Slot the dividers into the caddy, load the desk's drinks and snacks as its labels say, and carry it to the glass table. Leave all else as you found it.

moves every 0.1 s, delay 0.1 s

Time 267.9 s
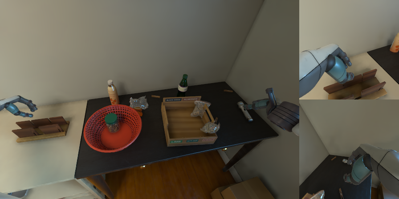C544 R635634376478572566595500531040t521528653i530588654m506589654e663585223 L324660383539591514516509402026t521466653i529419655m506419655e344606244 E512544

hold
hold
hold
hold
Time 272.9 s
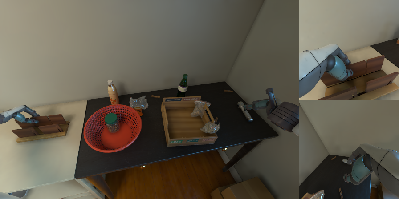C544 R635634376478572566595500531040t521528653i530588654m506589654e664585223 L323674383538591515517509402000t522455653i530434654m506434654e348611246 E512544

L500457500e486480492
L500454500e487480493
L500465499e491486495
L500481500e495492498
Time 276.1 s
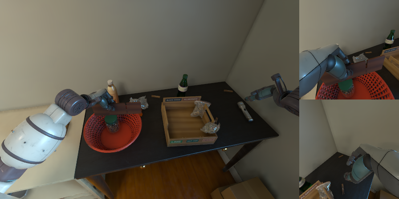C544 R626615376468579552582496556030t521533653i530583654m506584655e666575225 L456642379539591513509511401000t522454653i530434654m506434655e372634260 E512544

R481487503496482495500e501491507 L558498498499500501500
R480492503496482495500e500495509 L558497498499500501500
R480495503497482494500e500495509 L558497498
R480497503497483494500 L558497499
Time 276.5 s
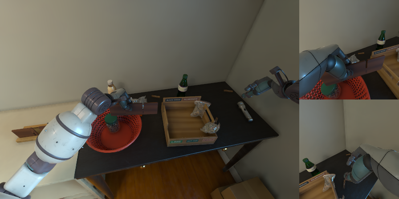C544 R617610377464585538565494575030t521533653i530583654m506584655e666572228 L480641378538592512509510401000t522454653i530434654m506434655e390643272 E512544

R481498503497483494500 L557498499
R480498504497482494500 L557497498
R480499504497482494500 L557497498501501499500
R479499503497483494500 L558497498502501499500
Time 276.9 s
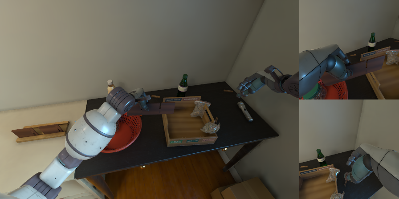C544 R609610378465590525544492590030t521533653i530583654m506584655e665572234 L504640378538592512509510401000t522454653i530434654m506434655e409649280 E512544

R479500503497483493500 L557497498502501498500
R480499503498482493500 L557497498e545505513
R479499503498482493500 L557497498501501498500e544503513
R478501503499483493500 L558497498502501499500e545502512
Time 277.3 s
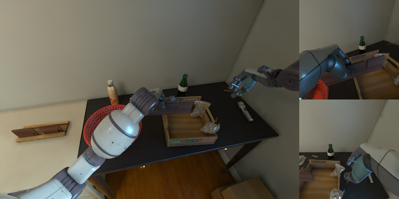C544 R600610379470594514519492598030t521533653i530583654m506584655e663572241 L527639377539591514508512401000t522454653i530434654m506434655e429651286 E512544

R476505502500483493500 L557498497502501499500e542500511
R474510501500485495500 L552500498502500498500e527493519
R473517500500490497500e494505513 L542507499e513490519
R473526499500495498500 L526512499501500499500e503492514
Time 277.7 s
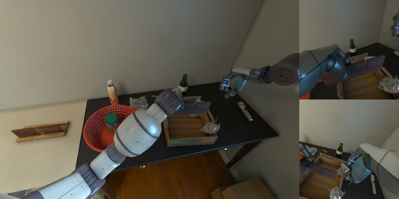C544 R590612379476597508497491600030t521533653i530583654m506584655e661574248 L550638376541590516508514401000t522454653i530434654m506434655e441649292 E512544

R476526499 L511507500
R483521499
R492510499
hold
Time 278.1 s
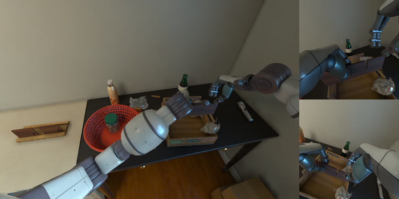C544 R582622379477597507494491599030t521533653i530583654m506584655e659578250 L555641376541590516507514401000t522454653i530434654m506434655e441648293 E512544

hold
hold
L500500500m501507496
R499502501
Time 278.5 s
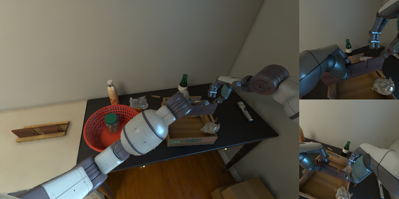C544 R582622379477597507494491599030t521533653i530583654m506584655e659578250 L555641376541590516507515401000t522454653i530434654m506434655e441648294 E512544

R497513503500500499500
R494525504501499498500
R495529504
R498525502501500499500
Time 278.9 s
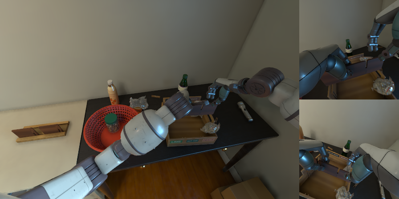C544 R580629380479597508493491599030t521533653i530583654m506584655e657581251 L555641376541590516507514401000t522454653i530434654m507434654e441648293 E512544

R501522500
R501521499
R501513500
R500505501
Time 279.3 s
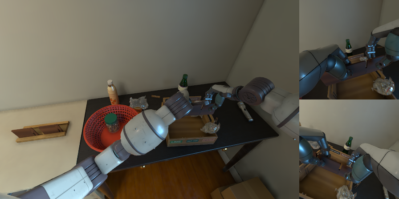C544 R580638380479597508493490599030t521533653i530583654m506584655e656585250 L555641376542590516507515401000t522454653i530434654m507434654e441648294 E512544

hold
hold
R500500499t500503500i500499500m500498500
Rt500506500i500496500m500495500
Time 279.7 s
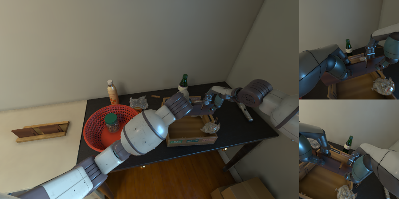C544 R580638381479597508493490599030t521533653i530583654m506584655e656585250 L555641376542590516507514401000t522454653i530434654m507434654e441648293 E512544

Rt500506500m500495500
Rt500505500i500496500m500495500 L500500500
Rt500505500i500496500m500495500
Rt500505500i500496500m500495500
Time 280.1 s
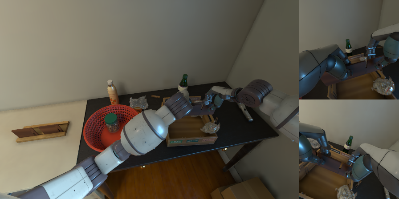C544 R580638380479597508493490599018t522539654i530578654m506577655e656585250 L555641376542590516507514401000t522454653i530434654m507434654e441648293 E512544

Rt500505500i500495500m500495500
Rt500505500i500495500m500495500
Rt500505500i500495500m500495500
Rt500505500i500495500m500495500
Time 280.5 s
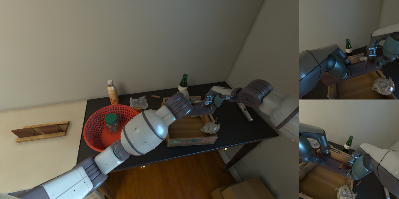C544 R580638380479597508493490599006t522545654i530572655m506571655e656585250 L555641376542590516507514401000t522454653i530434654m507434654e441648293 E512544

Rt500500499i500495500m500499500
Rt500500499m500500499
Rt501512497i500495498m500496498
Rt502522493i499490495m500493497
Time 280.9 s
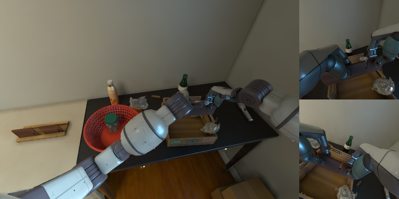C544 R580638380479597508493490599004t522545654i530568655m506569655e656585250 L555641376542590516507514401000t522454653i530434654m507434654e441648293 E512544

Rt503528489i499486493m500491496
Rt503526490i499485494m501490496
Ri500485494
Rt503524491
Rt503524490
hold
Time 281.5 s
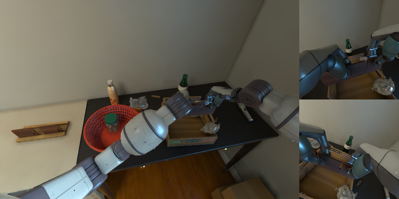C544 R580638380479598508493490599000t522548653i530569654m506569655e656585250 L555641376542590516507514401000t522454653i530434654m507434654e441648293 E512544

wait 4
R501503500500500499500 L501504499500501499500
R501506499500500497500 L501509499500501497500
R501508498500501497500 L501512499500500496500
R501507498501501497500 L501512499501500496500t503478491m500506497
